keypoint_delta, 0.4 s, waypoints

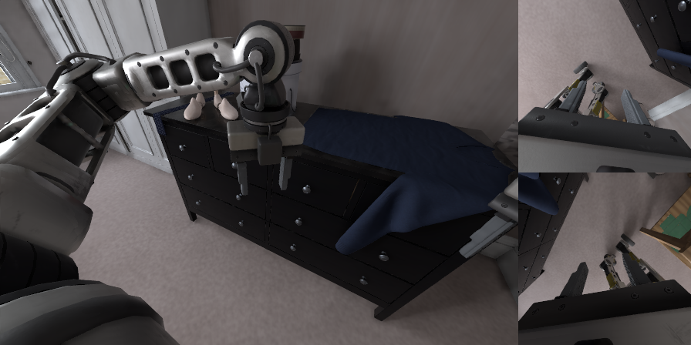R 297 230 96, 0 100 -1, 34 0 -94, 63. L 9 232 260, 0 100 0, 98 0 17, 64. Base. Head 30 38. Camera 1317, 0 61 79, 100 0 0

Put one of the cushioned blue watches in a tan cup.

B531498437 E499500
